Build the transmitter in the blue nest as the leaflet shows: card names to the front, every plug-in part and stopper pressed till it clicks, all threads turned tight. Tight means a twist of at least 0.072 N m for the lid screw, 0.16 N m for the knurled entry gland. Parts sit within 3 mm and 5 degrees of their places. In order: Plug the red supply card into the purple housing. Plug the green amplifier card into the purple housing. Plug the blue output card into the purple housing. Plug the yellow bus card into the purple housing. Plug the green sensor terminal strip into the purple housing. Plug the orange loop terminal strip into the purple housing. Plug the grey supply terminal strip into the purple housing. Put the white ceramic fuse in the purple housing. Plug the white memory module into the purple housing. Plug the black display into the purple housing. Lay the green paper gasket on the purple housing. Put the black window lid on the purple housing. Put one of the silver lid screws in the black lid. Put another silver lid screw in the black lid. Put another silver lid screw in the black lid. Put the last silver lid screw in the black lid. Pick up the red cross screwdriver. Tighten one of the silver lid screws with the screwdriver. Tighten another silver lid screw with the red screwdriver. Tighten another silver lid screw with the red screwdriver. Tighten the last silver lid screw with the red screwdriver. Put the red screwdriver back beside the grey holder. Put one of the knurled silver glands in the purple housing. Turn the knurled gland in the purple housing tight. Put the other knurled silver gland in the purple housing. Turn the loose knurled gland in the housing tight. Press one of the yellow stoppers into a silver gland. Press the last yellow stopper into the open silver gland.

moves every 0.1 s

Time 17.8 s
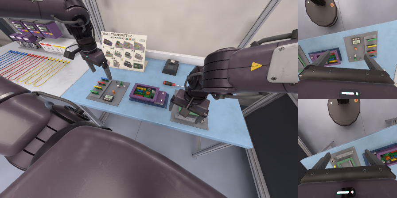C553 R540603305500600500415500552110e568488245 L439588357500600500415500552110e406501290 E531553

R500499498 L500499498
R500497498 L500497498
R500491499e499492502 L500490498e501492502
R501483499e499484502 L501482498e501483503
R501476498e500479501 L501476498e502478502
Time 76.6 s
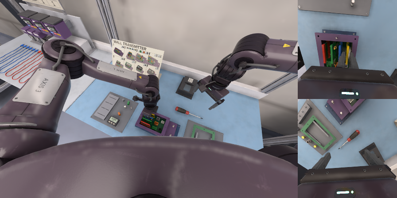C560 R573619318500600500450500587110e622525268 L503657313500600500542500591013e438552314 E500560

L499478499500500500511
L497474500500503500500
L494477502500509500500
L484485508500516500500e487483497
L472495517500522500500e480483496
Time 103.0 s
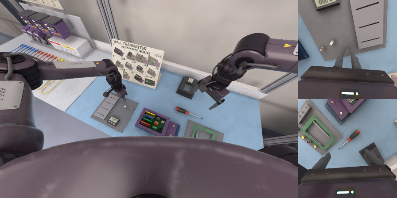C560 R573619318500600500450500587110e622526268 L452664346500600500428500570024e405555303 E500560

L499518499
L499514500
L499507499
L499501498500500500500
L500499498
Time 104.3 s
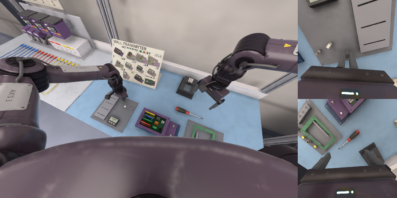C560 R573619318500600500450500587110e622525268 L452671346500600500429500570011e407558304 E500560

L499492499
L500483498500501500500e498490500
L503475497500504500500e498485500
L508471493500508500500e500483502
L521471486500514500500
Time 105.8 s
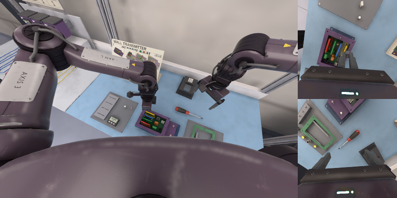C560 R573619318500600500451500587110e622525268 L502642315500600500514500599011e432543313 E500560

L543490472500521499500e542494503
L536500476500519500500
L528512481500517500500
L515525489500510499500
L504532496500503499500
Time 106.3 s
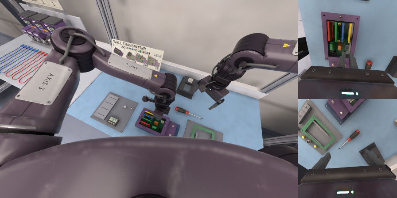C560 R573619318500600500451500587110e621525269 L516648306500600500541500591011e450545314 E500560

L498529500
L498520500
L499509499
L499502498
hold
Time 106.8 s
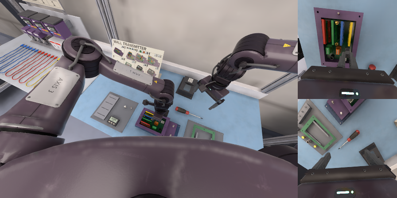C560 R573619318500600500450500587110e621525268 L517656306500600500541500591011e452551314 E500560

hold
hold
hold
L498499500
hold
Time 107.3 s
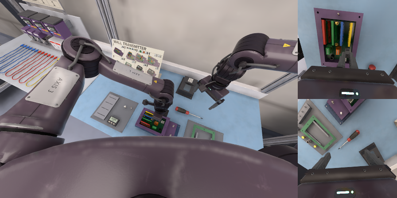C560 R573619318500600500450500587110e621525268 L516656306500600500541500591011e452551314 E500560

hold
hold
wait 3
L499504499501501500500
L499509499
L499511499
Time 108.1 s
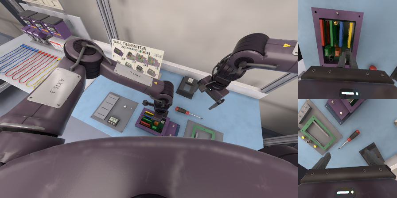C560 R573619318500600500450500587110e621525268 L516658306500600501542499591011e453552314 E500560

L499510499
L499510499e506504499
L499509499500500500500
L499509499
hold
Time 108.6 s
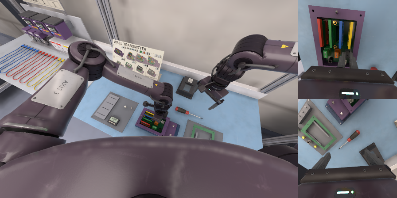C560 R573620318500600500450500587110e622526270 L517662307500600501542499591011e455553315 E500560

hold
hold
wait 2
L499506499
L499504499
L499501499
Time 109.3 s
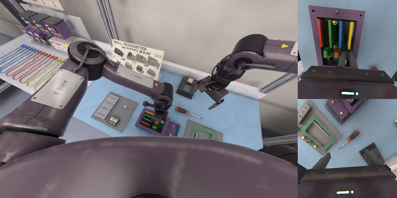C560 R573620318500600500450500587110e622526269 L517661306500600500542500591011e454553314 E500560

L499498499
hold
hold
hold
hold
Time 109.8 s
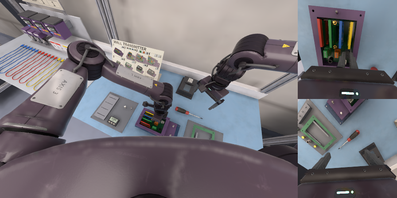C560 R573620318500600500450500587110e621526268 L516661306500600500542500591011e454553314 E500560

hold
L499498499500500500510
L499498499500500500508
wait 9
L499500498
hold
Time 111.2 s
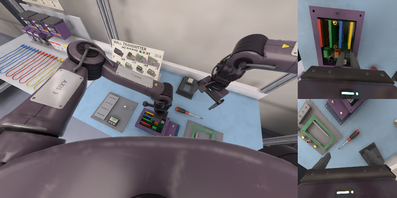C560 R573620318500600500450500587110e621526269 L516661306500600500542500591019e454553314 E500560

hold
hold
L499489499
L499478499
L499468499
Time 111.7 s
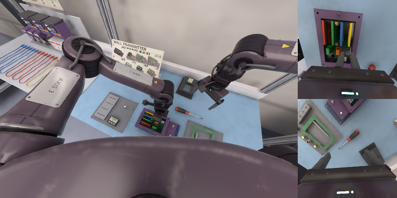C560 R573620318500600500451500587110e621525268 L516655306500600500542500591019e453550314 E500560

L497463499500500500505
L486467505
L473478512e474481499
L462492517
L457504519
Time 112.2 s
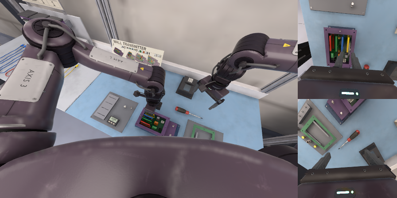C560 R573619318500600500450500587110e621525269 L504643312500600500542500591024e440540314 E500560

L457511520
L457513520
L457513520
L458513519e472501492
L459515519e476501492
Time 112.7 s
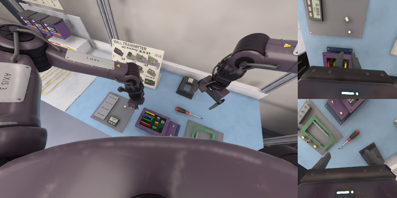C560 R573619318500600500451500587110e622525268 L481650323500600500542500591024e421541310 E500560

L460517519
L467520515500500500500
L477521510e487515496
L488519505e493521498
L496515501
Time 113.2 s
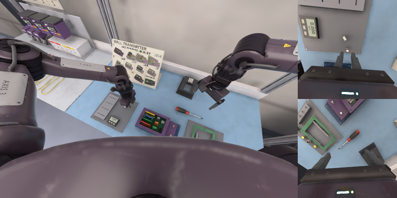C560 R573619318500600500451500587110e622526268 L469660330500600500542500591024e412547307 E500560

L499508499
hold
hold
hold
hold
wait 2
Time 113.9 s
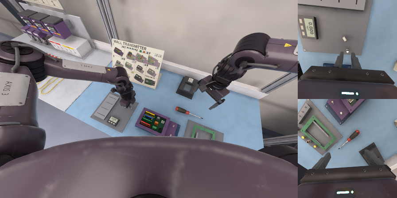C560 R573619318500600500450500587110e622525268 L469662330500600500542500591024e412549307 E500560

L499509499
L499518499
L499519499
L499515500
L499508499
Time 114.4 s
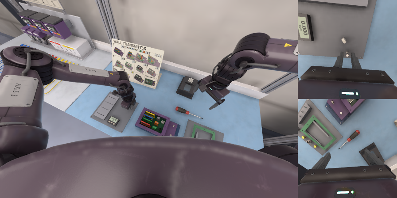C560 R573619318500600500450500587110e622525268 L468669330500600500542500591024e414554308 E500560

L499502499
hold
L499499499500500500476
hold
hold
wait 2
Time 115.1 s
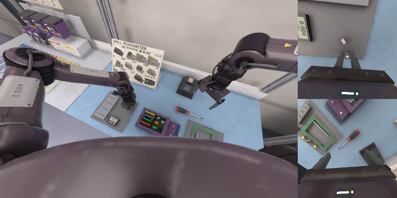C560 R573619318500600500451500587110e622525268 L468670330500600500542500591014e414554308 E500560

hold
hold
hold
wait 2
L499493499
L499484499
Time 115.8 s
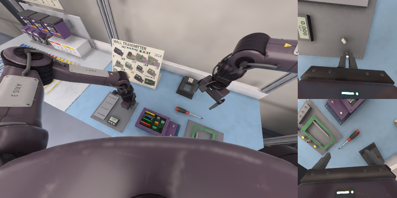C560 R573619318500600500450500587110e622525268 L468668330500600500542500591009e414554308 E500560

L500474499
L500466498
L499458497e493474496
L502454495
L515463486
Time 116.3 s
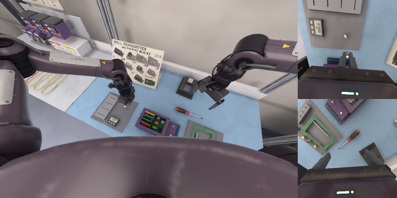C560 R573620318500600500451500587110e622526268 L470648329500600500542500591009e410543306 E500560

L529475475
L537485469
L539491467
L539495466e533501512
L538495467e536501511
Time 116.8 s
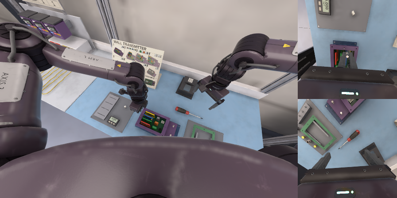C560 R573619318500600500451500587110e622525268 L490641312499600500542500591009e422540311 E500560

L539495467e537503510
L538496466e540504508
L538497466
L538499467
L536506469
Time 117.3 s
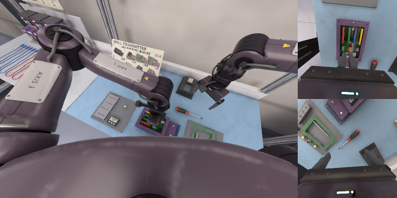C560 R573619318500600500450500587110e622525268 L509640296499600500542500591009e445543314 E500560

L532515473
L519525483
L505531494
L498527499
L497518500e503509499
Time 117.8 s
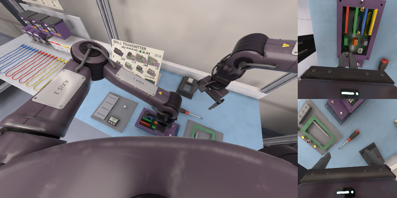C560 R573619318500600500451500587110e621525269 L518654288500600500542500591009e457553313 E500560

L498508499e501502500
L500502498e501500500
hold
hold
hold
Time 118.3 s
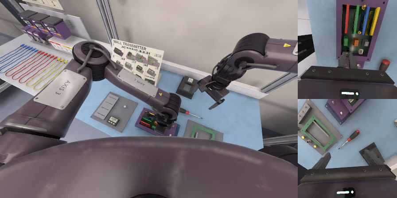C560 R573619318500600500450500587110e621525268 L518655288500600500542500591009e458553313 E500560

hold
hold
hold
hold
L498504500501499500500
L497509500
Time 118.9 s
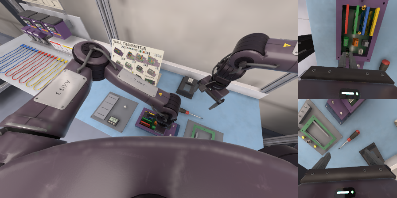C560 R573619318500600500450500587110e621525268 L518656289500600500541500591009e458553313 E500560

L498511499
L499511499
L499511499
L499512499
L499510499
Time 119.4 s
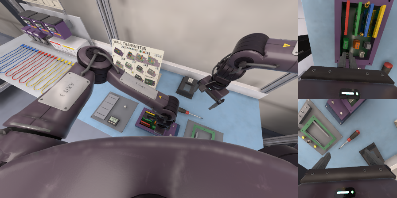C560 R573619318500600500450500587110e622525269 L518661289500600501541499591009e459556313 E500560

L498507499
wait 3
L498505499
L498503499
L498500499
L498498499
